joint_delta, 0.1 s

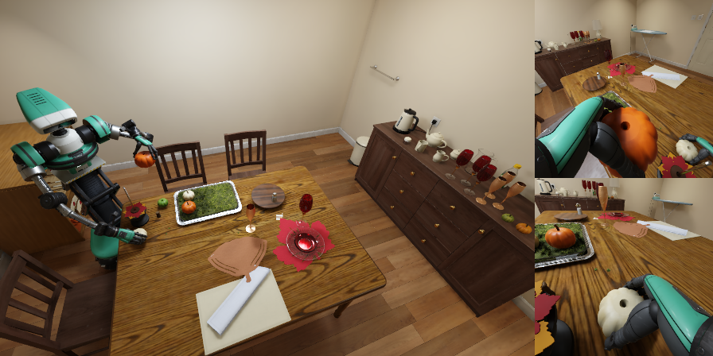R joints 56 12 -46 36 81 -41 -9, 661 -68 42, -10 52 -85, 98 21 1, 92, tips 15 -7 124, 21 99 126, 4 100 126, -13 97 121, -28 96 106. L joints 54 43 -16 119 46 -102 75, 520 216 431, 27 -46 -84, -86 -51 0, 96, tips 15 19 119, 21 -108 123, 4 -108 125, -13 -105 122, -27 -100 105. Torso joints 296. Base. Camera 1799 -390 1414, -38 63 -68, 83 55 5

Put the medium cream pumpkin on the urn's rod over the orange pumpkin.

R499509496520492496519485t499517503i499489501m500492500r500497500l501497501 L501500500501500499500500t499492502i499506502m501507501r501505501l500499499 B500500500
